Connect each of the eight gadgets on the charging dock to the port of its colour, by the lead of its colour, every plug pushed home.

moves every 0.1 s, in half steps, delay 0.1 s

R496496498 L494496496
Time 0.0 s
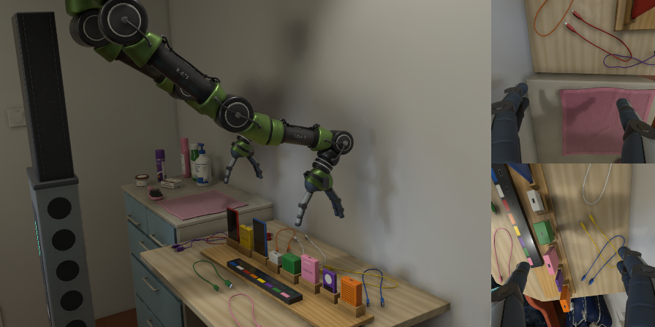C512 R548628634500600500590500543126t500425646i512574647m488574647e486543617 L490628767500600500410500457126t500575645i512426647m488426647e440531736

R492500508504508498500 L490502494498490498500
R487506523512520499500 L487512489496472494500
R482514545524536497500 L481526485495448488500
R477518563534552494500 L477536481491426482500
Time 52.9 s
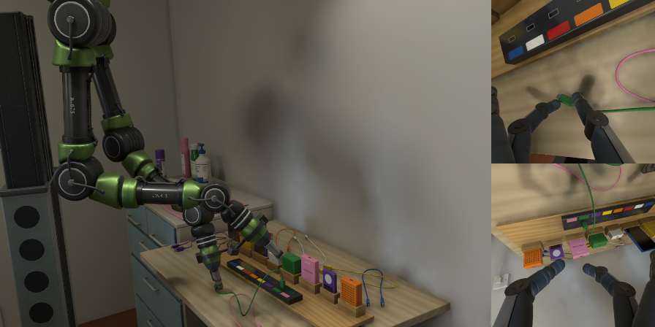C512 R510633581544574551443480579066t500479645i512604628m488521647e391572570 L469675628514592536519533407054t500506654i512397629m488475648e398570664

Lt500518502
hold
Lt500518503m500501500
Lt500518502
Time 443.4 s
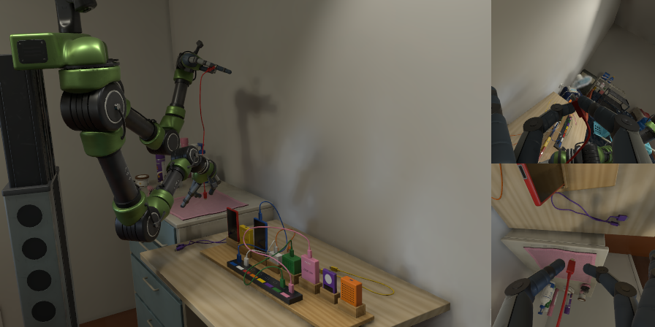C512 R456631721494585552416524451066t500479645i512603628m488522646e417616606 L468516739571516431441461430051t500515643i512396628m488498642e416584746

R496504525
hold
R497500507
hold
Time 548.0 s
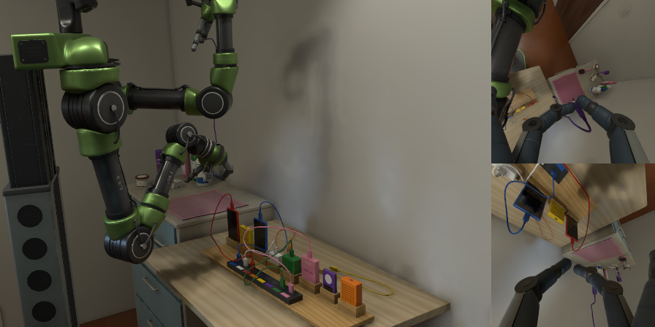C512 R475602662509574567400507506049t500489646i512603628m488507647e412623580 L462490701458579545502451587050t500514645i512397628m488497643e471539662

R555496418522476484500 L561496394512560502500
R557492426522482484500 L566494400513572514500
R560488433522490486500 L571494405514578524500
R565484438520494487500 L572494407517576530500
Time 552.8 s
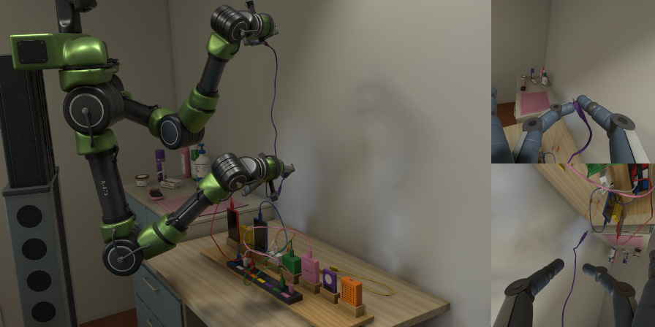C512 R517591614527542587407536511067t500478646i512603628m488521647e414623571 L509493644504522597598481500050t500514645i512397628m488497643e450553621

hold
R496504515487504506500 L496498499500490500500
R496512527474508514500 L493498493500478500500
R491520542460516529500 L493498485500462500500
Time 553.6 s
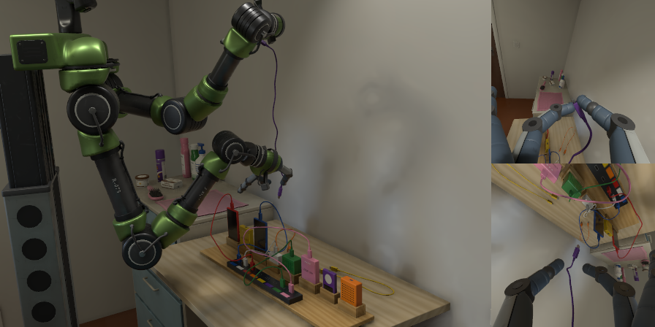C512 R515599624523575562403511523067t500478646i512603628m488521647e427620578 L508493639475522594594481529050t500514645i512397628m488497643e453540621

R494550562455564548500 L494498499500488500500
R489536565453570536500 L494498501
R480518564455572520500
R468490554464570500500
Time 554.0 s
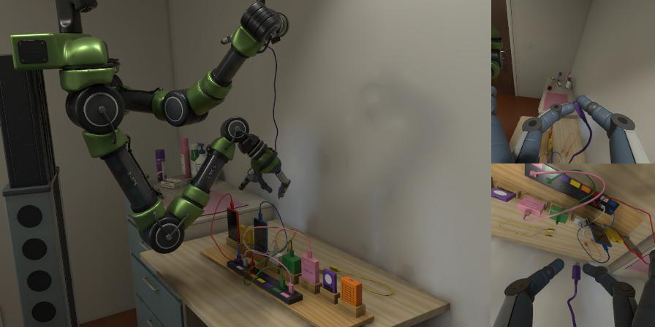C512 R514607634522592531419499558067t500478646i512603628m488521647e436615593 L508493639470522593592481534050t500514645i512397628m488497643e454537622

R461468543473562484500
R464460526484548476500
R474464514492534477500
R487478504497520484500
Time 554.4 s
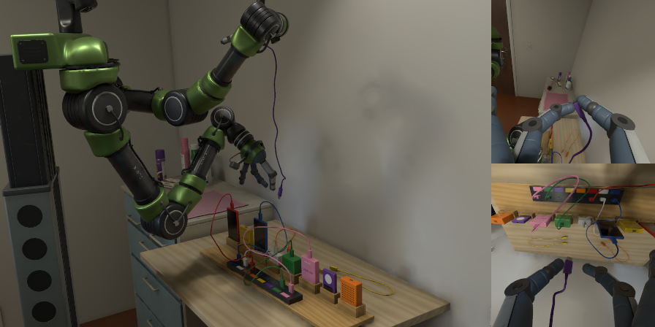C512 R509601640538592511441515580067t500478646i512603628m488521647e434613603 L507493639470522593592481534050t500514645i512397628m488497643e453537621

hold
hold
hold
hold
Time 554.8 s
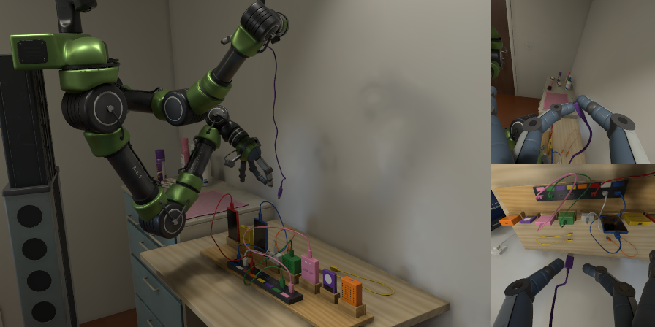C512 R508600640542590509445517582067t500478646i512603628m488521647e434613604 L508493638470522593592481534050t500514645i512397628m488497643e454537622

hold
R509508505497500496500
R521518507495500495500
R528524508495500493500
R527524506494500491500
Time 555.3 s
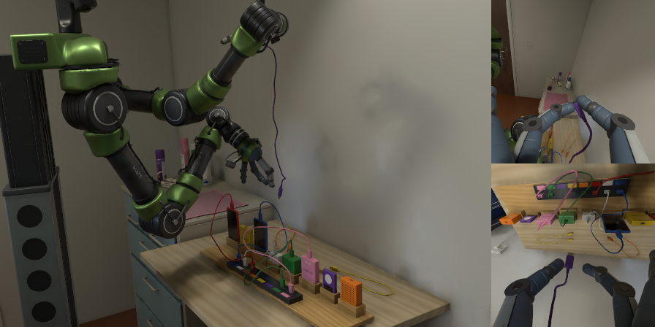C512 R511602640543590508446519582067t500478646i512603628m488521647e434613603 L507493638470522593592481534050t500514645i512397628m488497643e454537622

R525522506495500493500
R525520506495500495500
R523518506497500496500
R521516507
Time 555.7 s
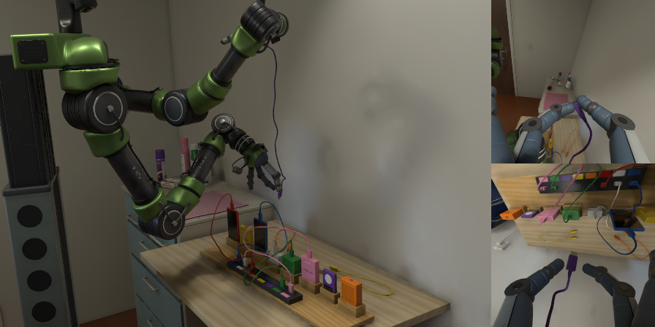C512 R516606641546588505446523581067t500478646i512603628m488521647e434613603 L508493638470522593592481534050t500514645i512397628m488497643e454537622

hold
R505504503
hold
hold
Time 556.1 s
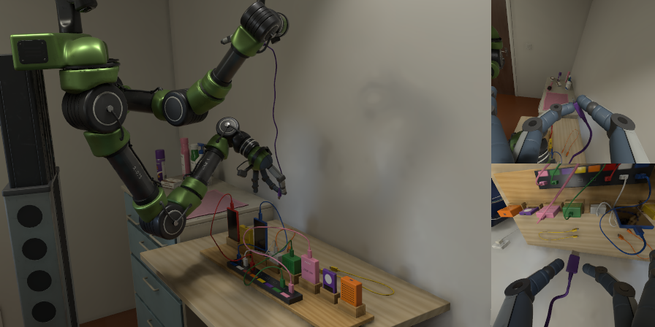C512 R518608641547588505447524581067t500478646i512603628m488521647e434613602 L508493638470522593592481534050t500514645i512397628m488497643e454537622

R498498500
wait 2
R494498499501502494500
R491498497500504490500
R489498498500504490500
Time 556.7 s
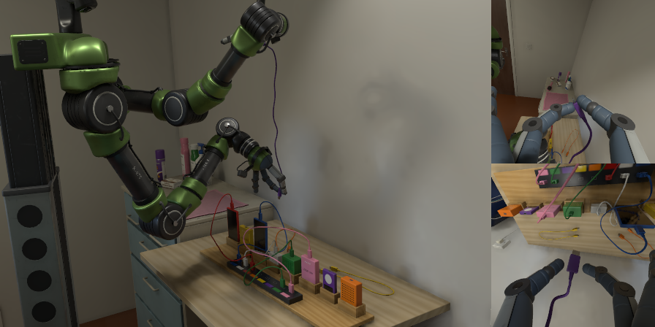C512 R518608641549587505448525582067t500478646i512603628m488521647e433614602 L508493639470522593592481534050t500514645i512397628m488497643e454537622

hold
hold
hold
Rt500508500m500491500
Rm500477491
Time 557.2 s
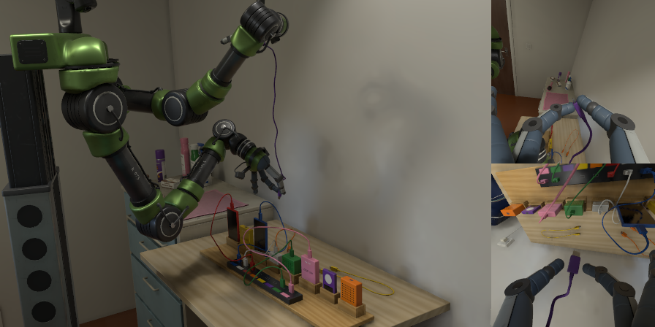C512 R518607641552586504449526582067t500478646i512603628m488521647e432614601 L508493639470522593592481534050t500514645i512397628m488497643e454537622

Rm500477491
Rm500480490
Rt500507498m500479488
Rt500512496m500479488
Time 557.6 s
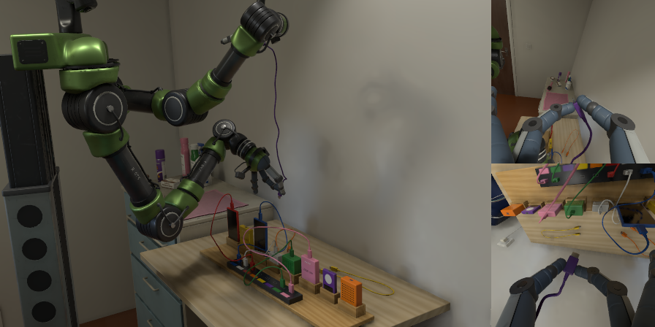C512 R518608641552586504449526582057t500481647i512603628m488507643e432614601 L508493639470522593592481534050t500514645i512397628m488497643e454537622

Rt500518493m500480487
Rt500523490m500480487
Rt500527488
Rt500529486
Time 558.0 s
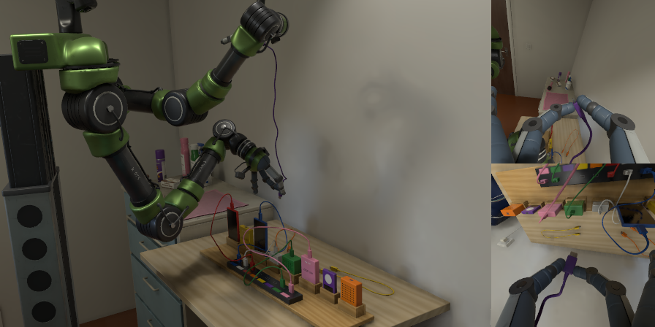C512 R518608641552586504449526582055t500482646i512603628m488506642e432614601 L508493639470522593592481534050t500514645i512397628m488497643e454537622

hold
hold
hold
hold
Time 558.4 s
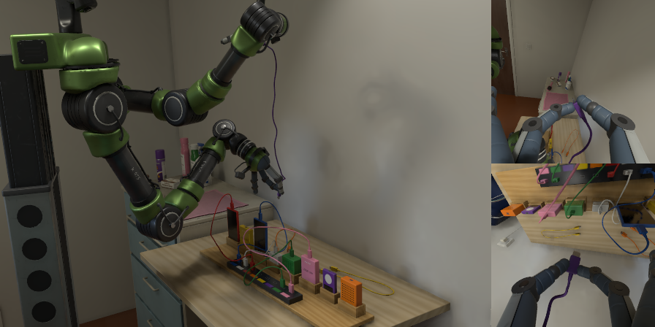C512 R518608641552586504449526582053t500487645i512603628m488511643e432614601 L508493638470522593592481534050t500514645i512397628m488497643e454537622

hold
R520494487505502495500 L493514493497506494500
R545490466514504487500 L487528484495512485500
R577486436525504478500 L482542475489520473500
R594482409533504468500 L479548473485526460500
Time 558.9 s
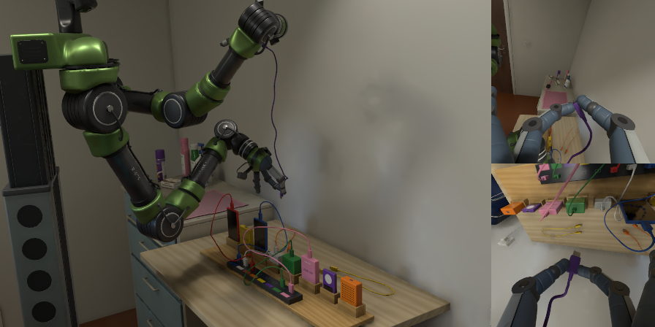C512 R522607638555583507452524584053t500487645i512603628m488511643e433615598 L507496637475525594592477531050t500514645i512397628m488497643e451543620

R595480387540502461500 L482560479481532448500
R580482373541498457500 L486576490478534439500
R548486374539494457500 L489594508472534432500
R515492384536492460500 L491610522470532430500
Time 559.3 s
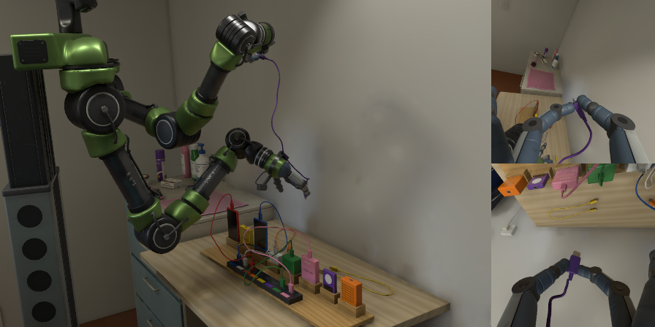C512 R539604619571566524456515589053t500487645i512603628m488511643e428619584 L505507633503539592586452518050t500514645i512397628m488497643e444561618

R478500404531490464500 L491622534470530430500
R452508421523488470500 L489628540471528434500
R429516439514486477500 L483632545471528438500
R415522451507486483500 L475632545472528444500
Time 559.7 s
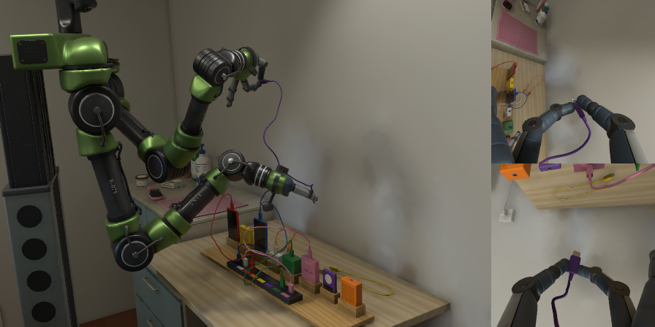C512 R536604602580546539452508588053t500487645i512603628m488511643e409623572 L505529638537547580563424515050t500514645i512397628m488497643e433588628

R407528465502486489500 L468634540473530450500
R402534474497486494500 L459632535474530454500
R399538480492488501500 L452632528475532458500
R398542485488488504500 L445630521475532462500
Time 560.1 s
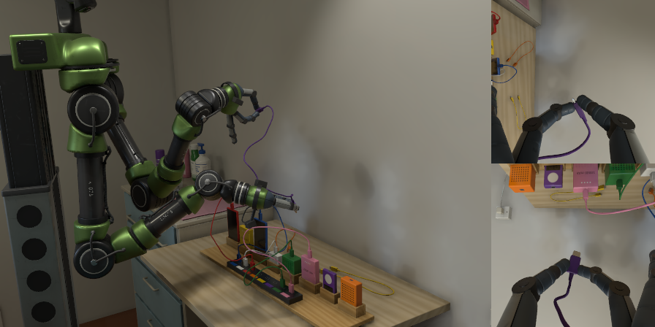C512 R520609596579541547445510583053t500487645i512603628m488511643e387622567 L501552644564543564541411519050t500514645i512397628m488497643e413611647

R401546488485488509500 L439630510478534467500
R403550488482488511500 L433630501479536471500
R409552489478490516500 L430630492478540477500
R415554488475490518500 L428632484479542481500
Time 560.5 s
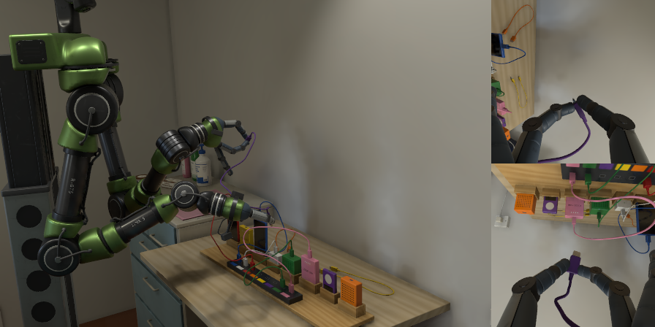C512 R503617594573549548439515578053t500487645i512603628m488511644e369616563 L491574645583535543527407524050t500514645i512397628m488497643e387623670

R423556489475492518500 L429634477479542485500
R431558489473492519500 L430638471482542487500
R441558490475492518500 L434642470482542489500
R452558492475494518500 L440646469482542491500
